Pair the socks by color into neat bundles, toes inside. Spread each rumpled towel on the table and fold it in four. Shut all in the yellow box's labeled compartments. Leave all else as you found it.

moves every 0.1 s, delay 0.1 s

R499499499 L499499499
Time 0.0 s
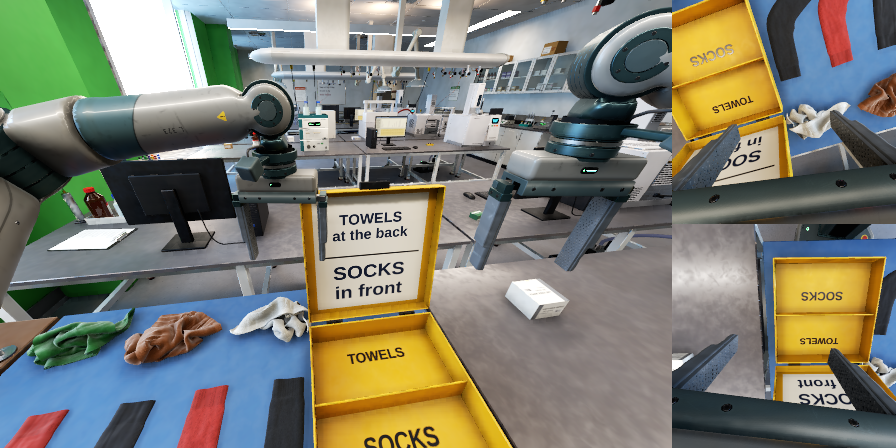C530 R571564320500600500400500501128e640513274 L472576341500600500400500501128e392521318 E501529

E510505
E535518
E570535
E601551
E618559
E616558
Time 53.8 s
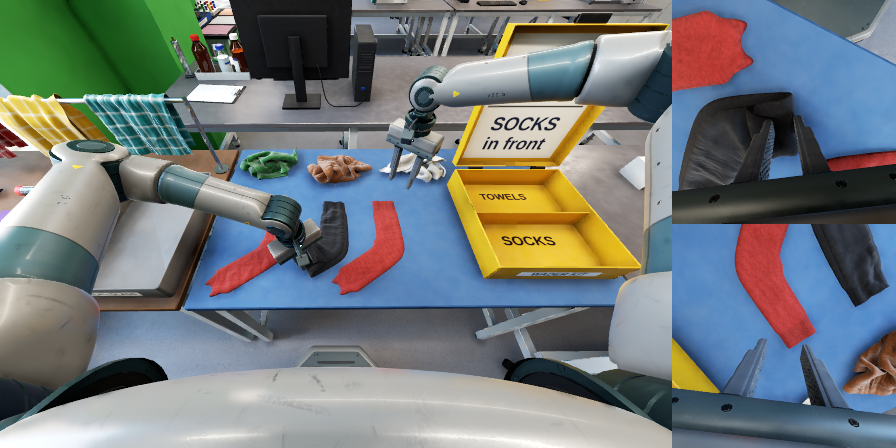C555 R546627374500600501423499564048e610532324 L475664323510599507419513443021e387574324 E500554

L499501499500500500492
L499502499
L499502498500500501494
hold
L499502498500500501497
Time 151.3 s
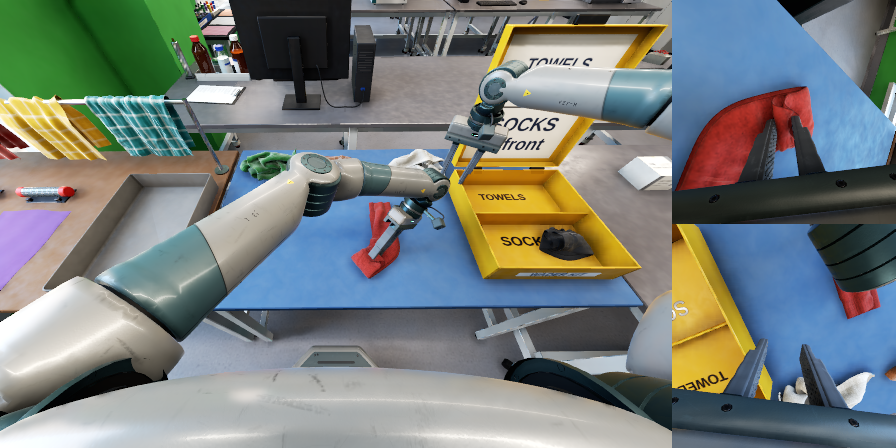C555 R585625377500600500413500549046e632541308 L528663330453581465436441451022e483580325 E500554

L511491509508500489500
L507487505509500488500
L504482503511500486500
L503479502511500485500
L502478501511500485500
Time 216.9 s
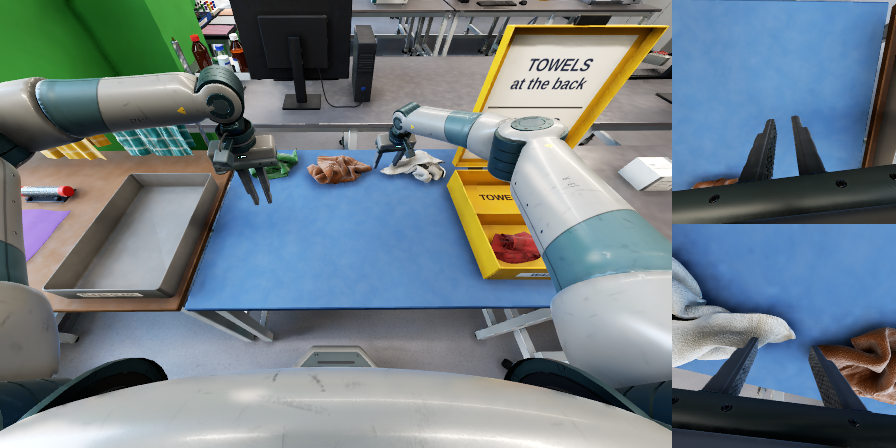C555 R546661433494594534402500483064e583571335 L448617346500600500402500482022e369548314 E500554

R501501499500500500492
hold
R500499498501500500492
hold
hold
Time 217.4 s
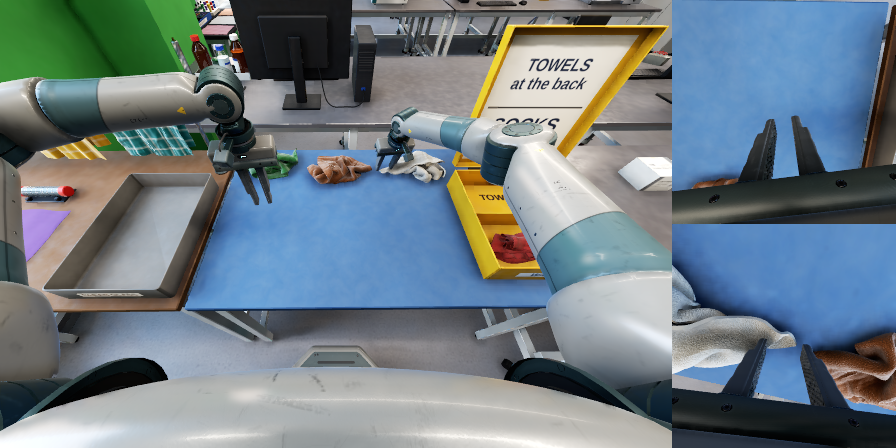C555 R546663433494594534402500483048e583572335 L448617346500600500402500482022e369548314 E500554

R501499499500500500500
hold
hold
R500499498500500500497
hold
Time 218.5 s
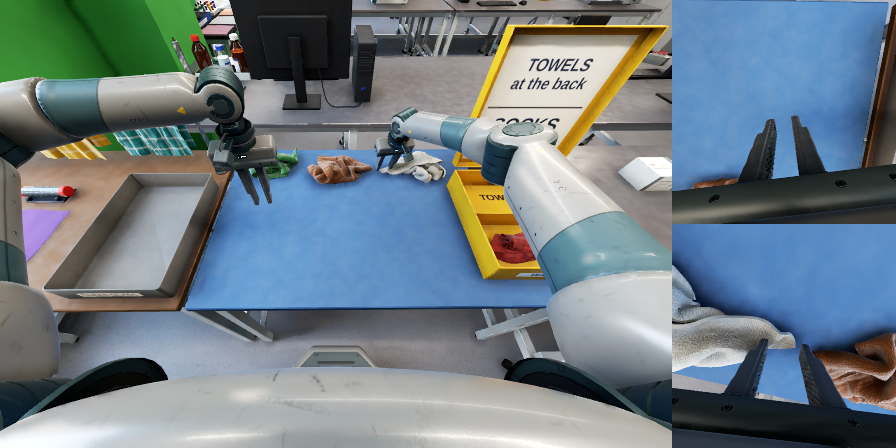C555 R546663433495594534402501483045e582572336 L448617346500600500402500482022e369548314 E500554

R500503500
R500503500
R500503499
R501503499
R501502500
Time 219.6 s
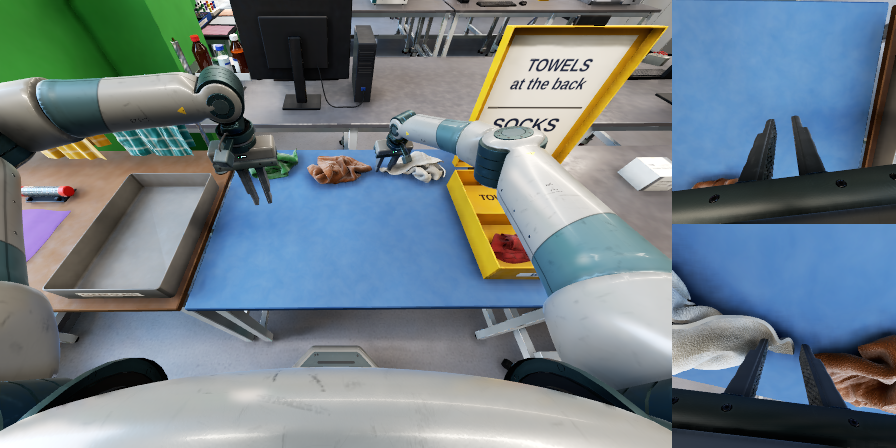C555 R546665434495594534402501483045e580574336 L448617346500600500402500482022e369548314 E500554

hold
hold
hold
R500502498500500501492
hold
R500502498500500501492
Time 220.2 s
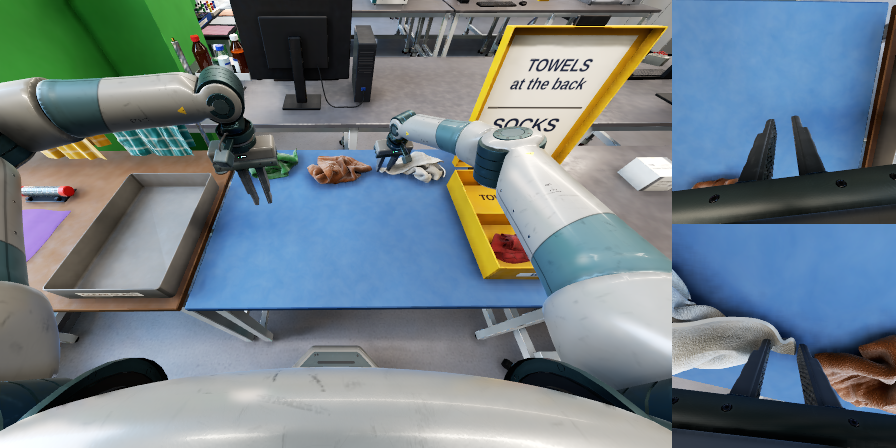C555 R546665434495594534402501483037e580574336 L448617346500600500402500482022e369548314 E500554

hold
R500502498500500500492
hold
R499502498499500501492
hold
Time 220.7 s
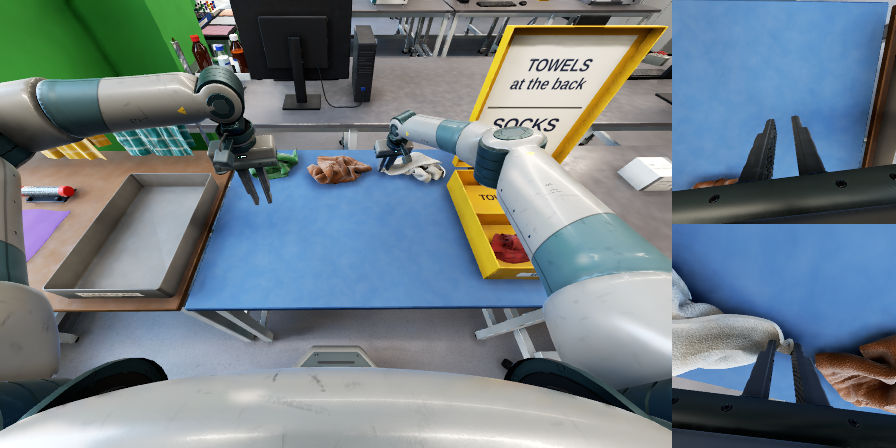C555 R546665434495594534401501483016e580574336 L448617346500600500402500482022e369548314 E500554

R500502498499500501493
hold
R499502498500499500496
hold
R499503498500500500497
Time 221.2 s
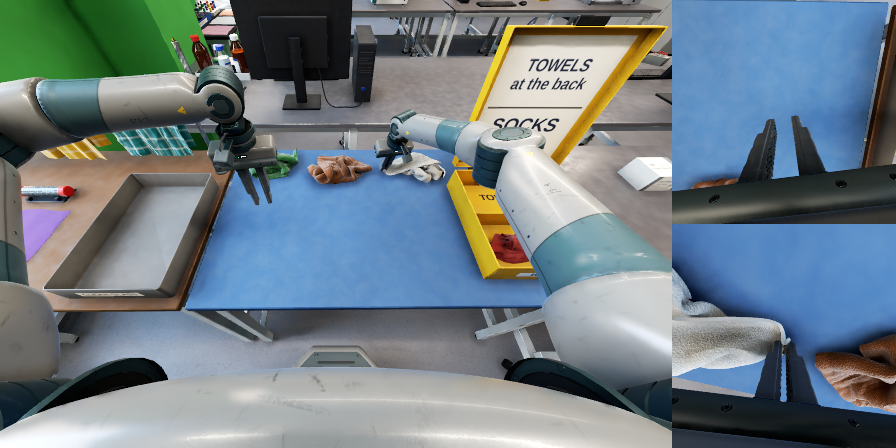C555 R546665435495594534402501482007e580574336 L448617346500600500402500482022e369548315 E500554

hold
R500502497
hold
R500503498
hold
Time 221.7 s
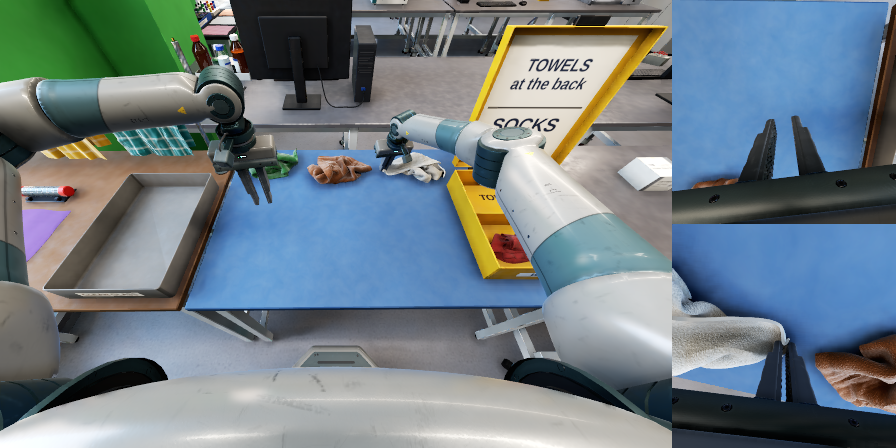C555 R546665434495594534402501483006e580574336 L448617346500600500402500482022e369548314 E500554

hold
R499502497
hold
R499503498
hold
hold
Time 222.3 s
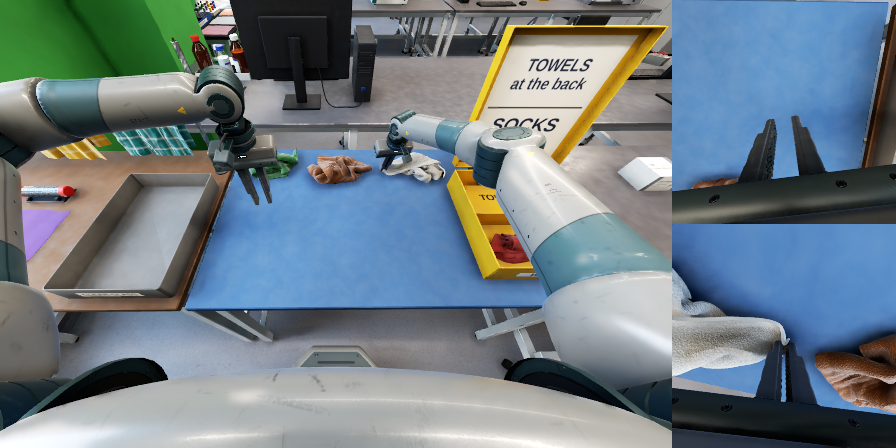C555 R546665435495594534402501483006e579574336 L448617346500600500402500482022e369548314 E500554

hold
R500493495
R500487492500500501500
R500479489
R501474488500499501500
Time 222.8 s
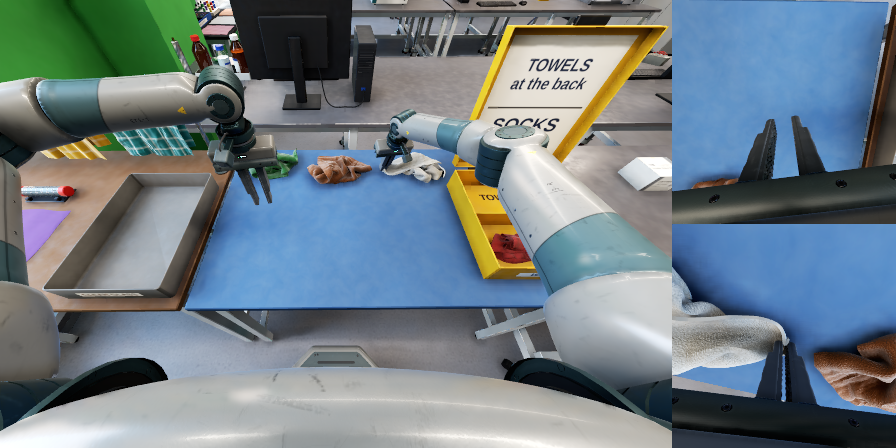C555 R546663433495594534402501483005e583571335 L448618346500600500402500482022e369548314 E500554

R500469486
R500465485499500501500
R500463483498502501500
R499460481496504501500
R499459478494505501500
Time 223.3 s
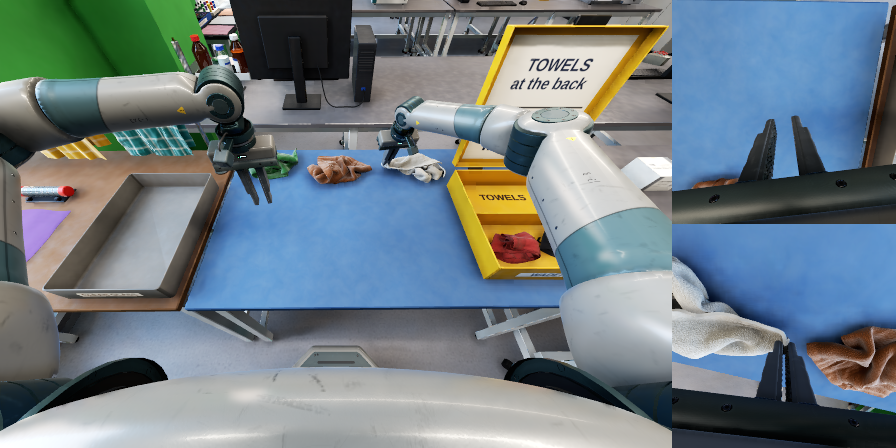C555 R546650428494594533401499483005e593561334 L448617346500600500402500482022e369548314 E500554

R497458476493505501500
R496458476493506501500
R494460476494506501500
R493463476494506500500
R493466477494505500500
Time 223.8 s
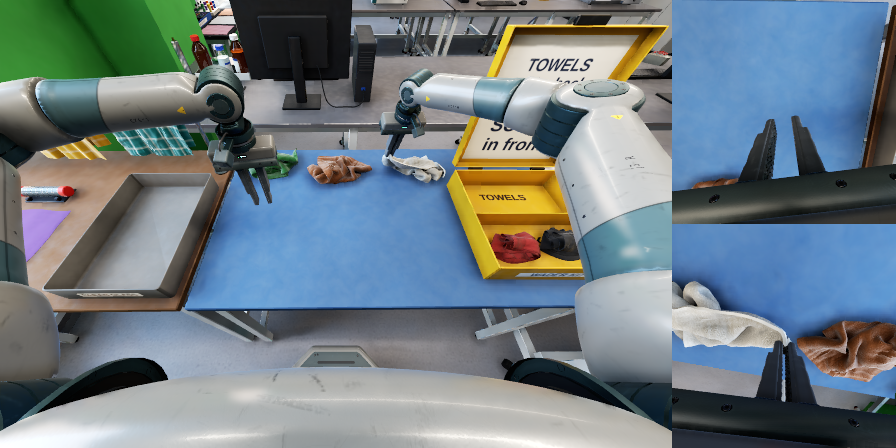C555 R544633418495597526400497491005e597550333 L448617346500600500402500482022e369548314 E500554

R493469479494504500500
R493472480495504501500
R493475482496504501500
R494478484496504500500
R496485489
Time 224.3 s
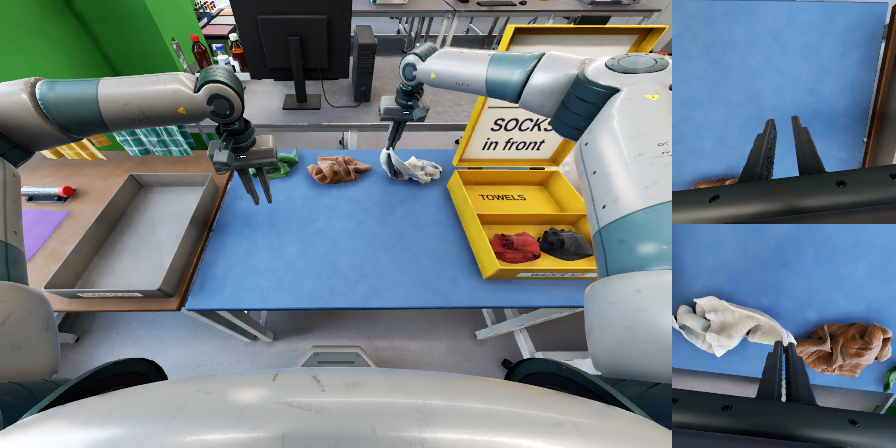C555 R541621410496598519400496498005e598543332 L448617346500600500402500482022e369548314 E500554

R498492494
hold
hold
hold
hold
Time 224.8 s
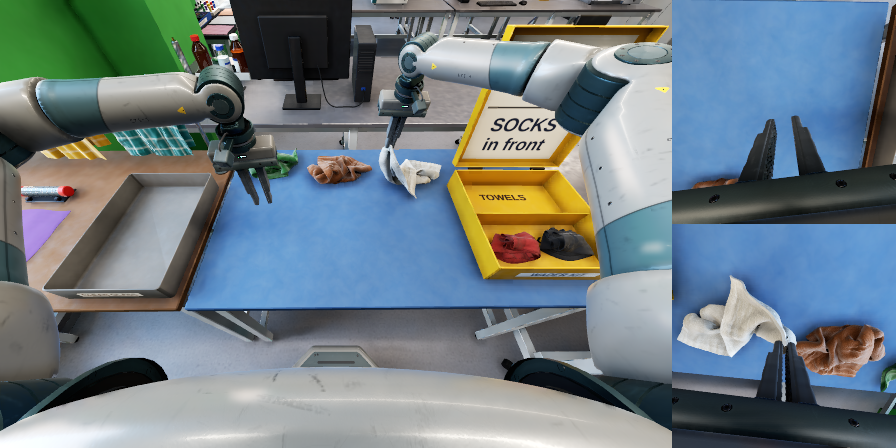C555 R540618409497599517400497499005e597542332 L448617346500600500402500482022e369548314 E500554

hold
R501499498
hold
hold
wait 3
R500491496500503501500 L499499500499498498540
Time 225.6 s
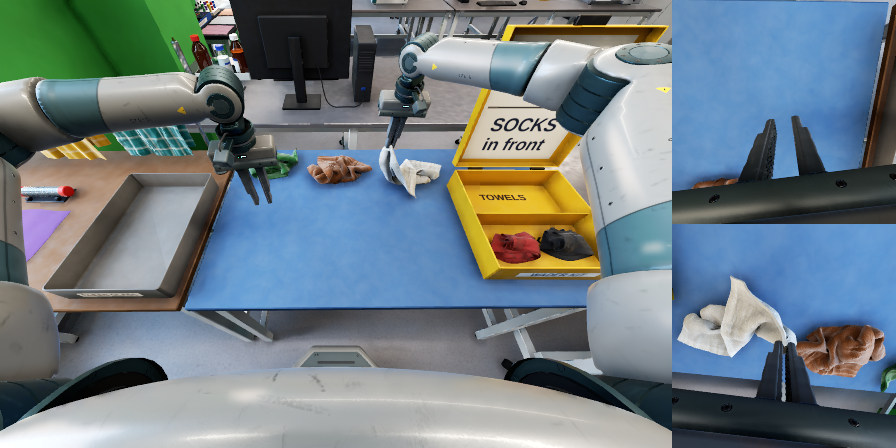C555 R541618408497598517400497499005e598542332 L448617346500600500402500482022e369548314 E500554

R500484494499505501500 L497498501498495495540
R500477492499508501500e498486499 L496498502497493493540
R499476491499508500500 L495498501497492492512
R499475490499509500500 L496499501497492492500
R498475490498509501500 L496499502497491492500
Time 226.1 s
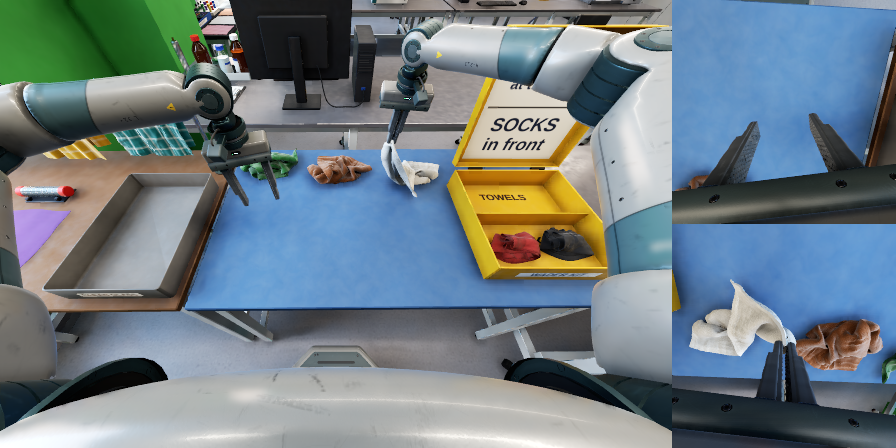C555 R541611406497599516400496509005e599537330 L447617347509600497404508474070e365550310 E500554

R499474490498510501500 L496498503497491491500
R499473489498510501500 L496498504497491491500
R498471489498510501500 L496498503497490490500
R498471487498511501500 L496498504496490489500
R498469488498512501500 L496498504496489489500
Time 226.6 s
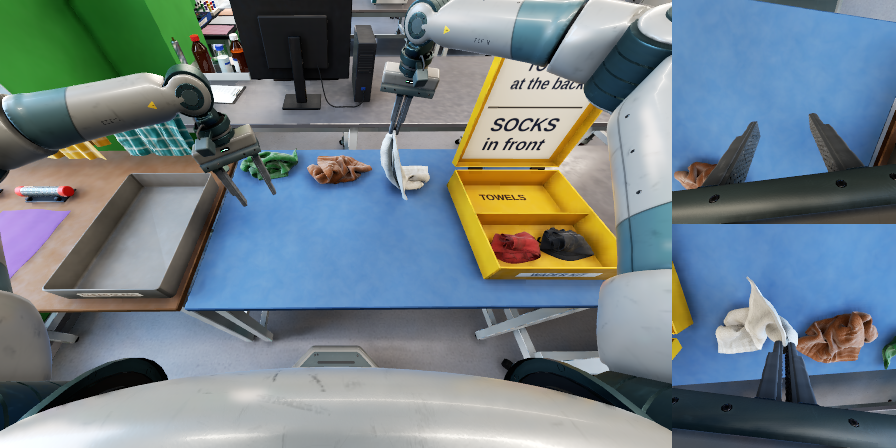C555 R540600402498599514403495523005e599530329 L445617349523597494410519460070e359553304 E500554

R498469486498512501500 L496498505496488488500
R497468486498513501500 L496498505496487488500
R497468485498513501500 L496497506495487487500
R496468485498514501500 L497497506495487487500
R496468485497515501500 L498497507495486486500
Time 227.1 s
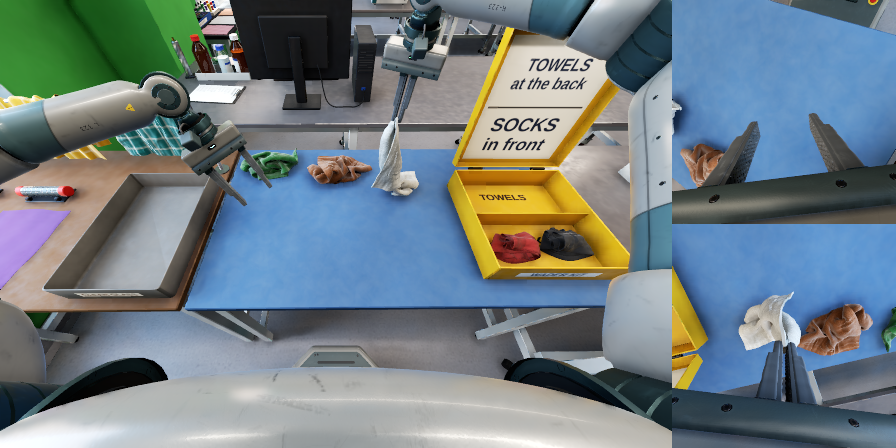C555 R538587397499599512409494540005e599523327 L443616351541591494424531443070e353557297 E500554

R496469484497516501500e492480497 L500497507495486486500
R495469484497516501500 L500497508495485485500
R495470483498516501500 L501497509495485485500
R495472483498516501500 L502496509494485485500
R495473482498517501500 L503496508491487485500
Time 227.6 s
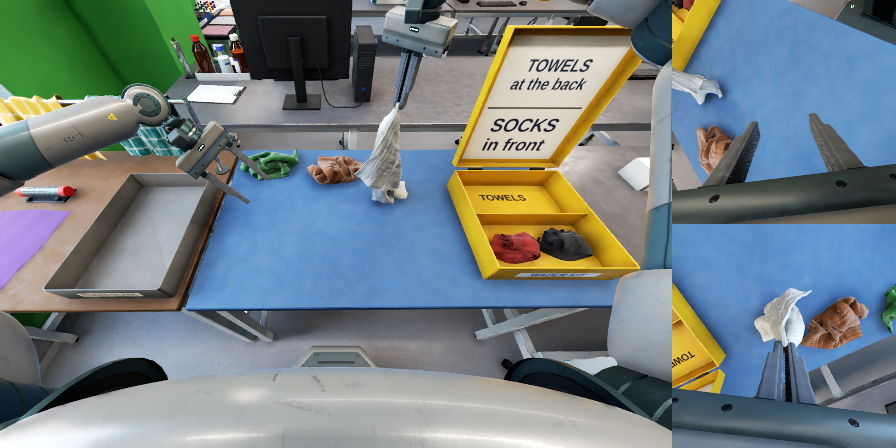C555 R536575390500600508420495560005e597515325 L443615355561580498445540426070e348562290 E500554

R495475483498519501500 L504497507489489485500
R495476483498520501500 L504497508487491485500
R494477484498520501500 L505499507487492485500
R493477484498519501500 L505499507487492485500
R493478484498519501500 L505499507487492485500e504513503
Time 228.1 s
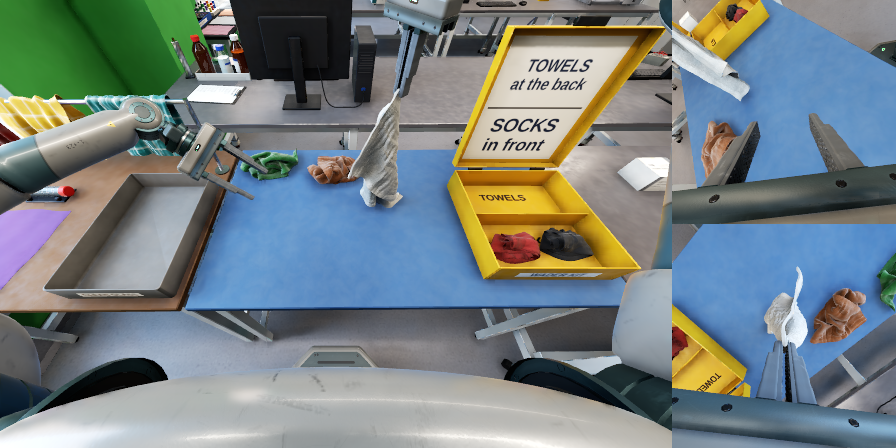C555 R533565384501600506440496580005e595509322 L444615359577564495465535413070e348568289 E500554

R493480483498518501500 L504500507487492486500
R493481484499518501500 L504500507487493487500
R493484485499517500500 L504501507488493487500
R493484486499516500500 L504501507489493488500
R493486486498515501500e491488496 L504502507489493488500
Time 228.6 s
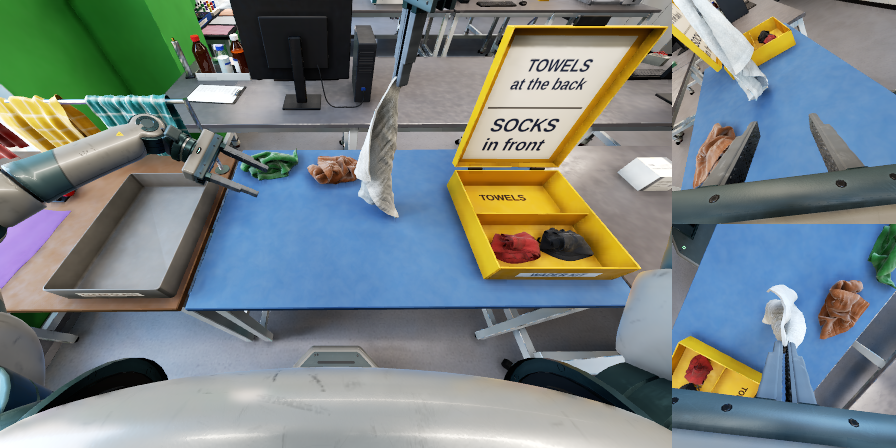C555 R530557378501600504462497592005e593503320 L446615362588546494481524405070e350574290 E500554

R493487487499515501500e492489496 L504501507490494489500
R493488488499514501500e493490496 L504501506491495489500
R493489488499513501500 L504501506491495490500
R494490489499512501500 L504502505491495491500
R494491489499512500500 L504501506492495491500
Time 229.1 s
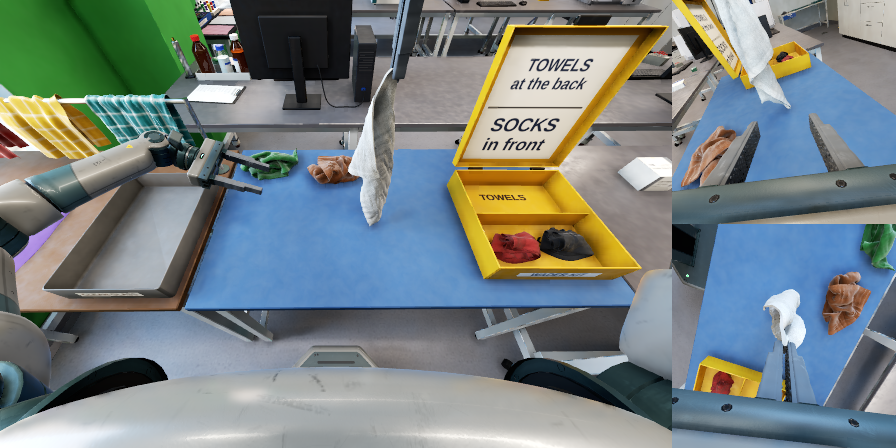C555 R527553373500600502481499598005e591498318 L447616365595531495491512401070e352580290 E500554

R495493490499512500500 L504501506493495492500
R495493490499511500500 L504501506493495492500
R495494490499510501500 L504502505493495492500
R495494491500509501500 L504501504493496493500
R497496493500507501500 L503501502
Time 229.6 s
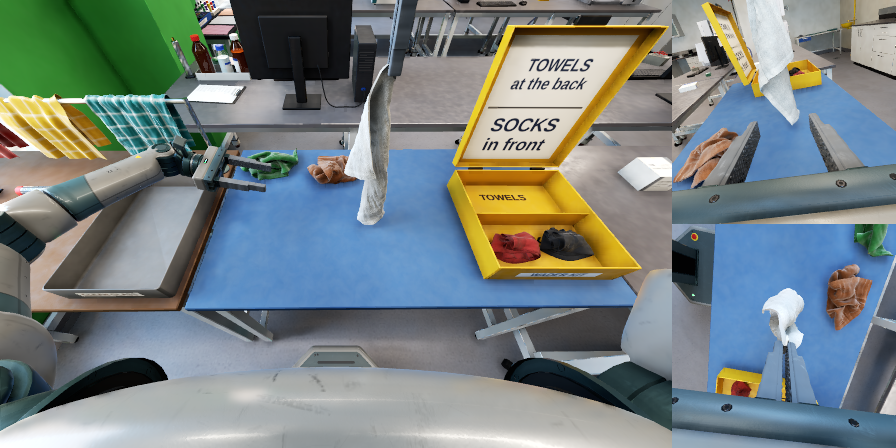C555 R524550370500600500496500600005e590495317 L448617368598519499499502400070e353585290 E500554

L502499501498499498500
hold
hold
hold
hold
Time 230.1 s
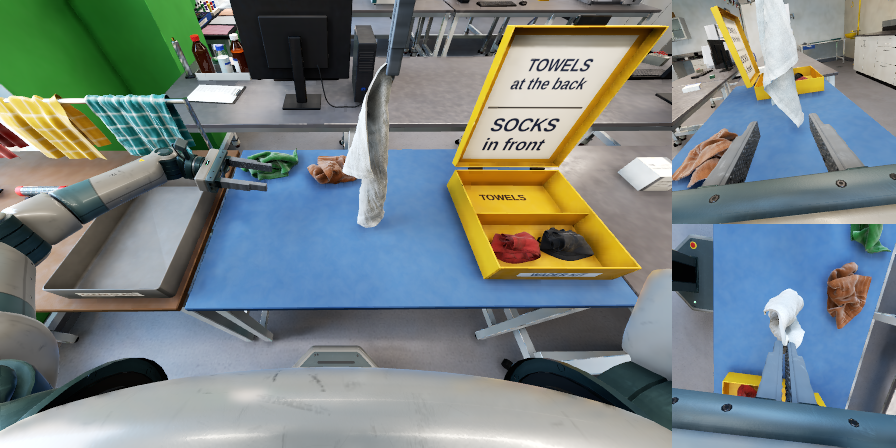C555 R523550369500600500500500600005e590495317 L448617369598518500500500400070e354586290 E500554

hold
hold
hold
hold
hold
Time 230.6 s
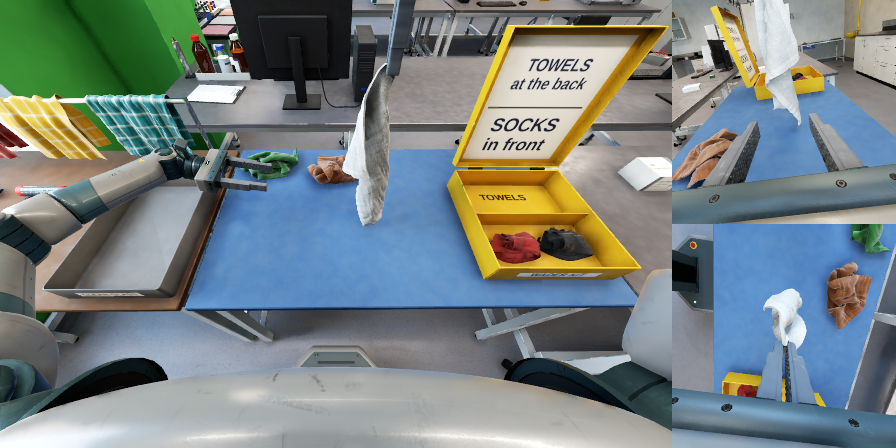C555 R523550369500600500500500600005e590495317 L448617369598518500500500400070e354586290 E500554

hold
hold
hold
hold
hold
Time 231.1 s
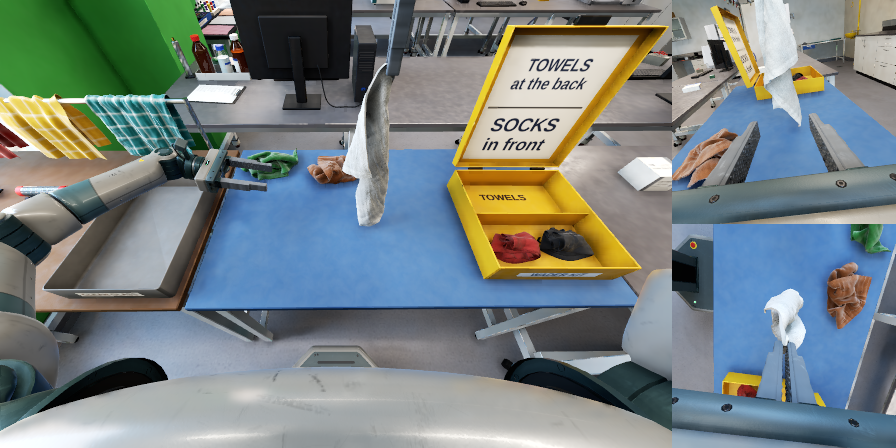C555 R523550369500600500500500600005e590495317 L448617369598518500500500400070e354586290 E500554

hold
hold
hold
hold
hold
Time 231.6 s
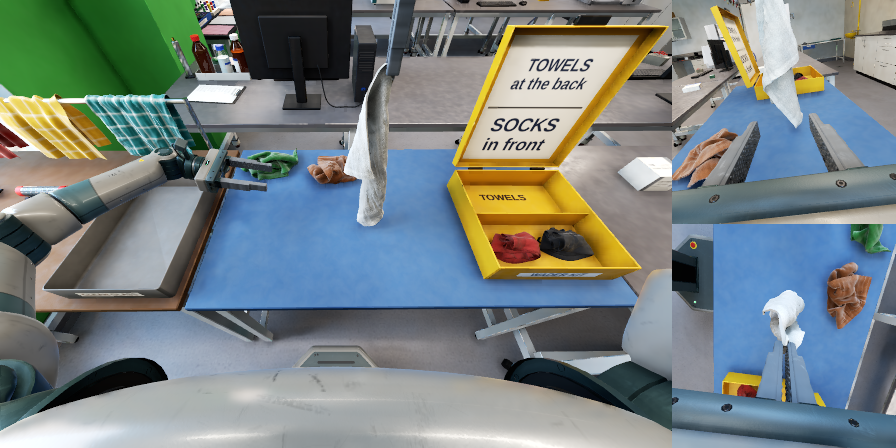C555 R523550369500600500500500600005e590495317 L448617369598518500500500400070e354586290 E500554

hold
hold
hold
hold
hold
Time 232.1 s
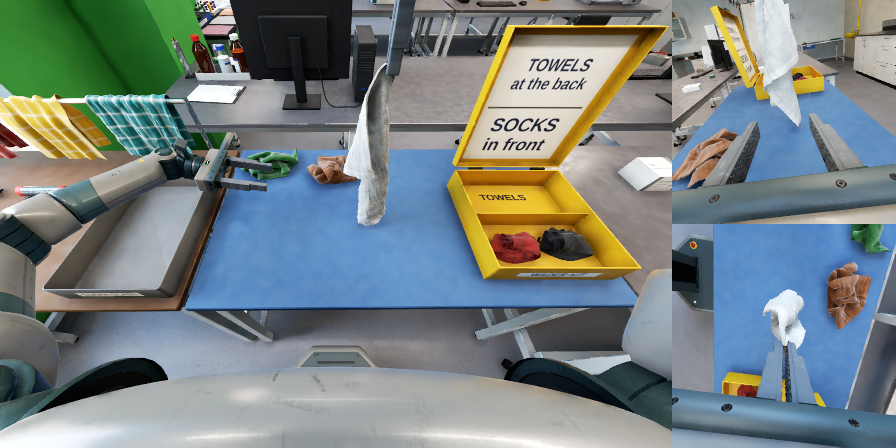C555 R523550369500600500500500600005e590495317 L448617369598518500500500400070e354586290 E500554

hold
hold
hold
hold
hold
